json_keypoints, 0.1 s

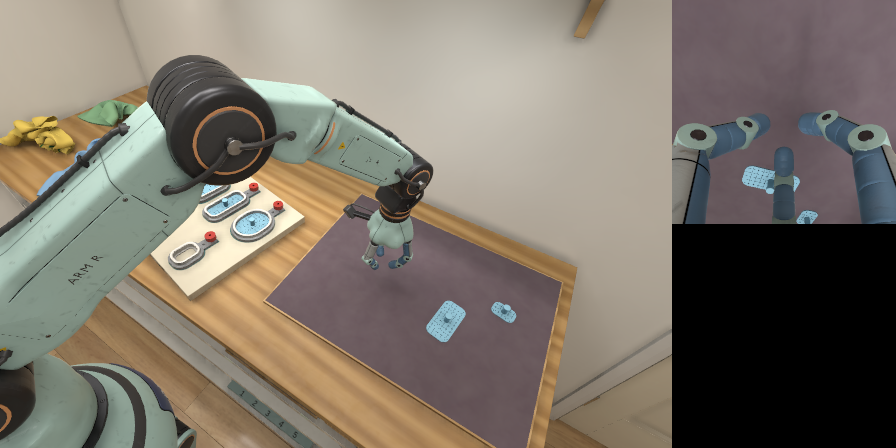R 556 -246 936, 0 1 -100, 93 -35 0, 28, tips 0 -22 146, 19 11 147, -19 11 147. Base. Camera 80 -390 1551, 60 34 -72, 53 -85 4
{"arm": {"points": [555.9, -247.8, 1055.7, 533.2, -237.9, 935.8, 578.5, -255.1, 935.6], "thumb": [0.0, -21.9, 146.3], "index": [19.3, 11.3, 146.6], "middle": [-19.3, 11.1, 146.8]}, "base": [0.0, 0.0, 0.000]}

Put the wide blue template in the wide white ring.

{"arm": {"points": [558.2, -311.0, 1054.7, 535.6, -301.5, 934.8, 580.5, -320.0, 934.7], "thumb": [0.0, -21.8, 146.6], "index": [20.1, 11.1, 147.1], "middle": [-19.2, 10.5, 146.8]}, "base": [0.1, 0.1, 0.000]}
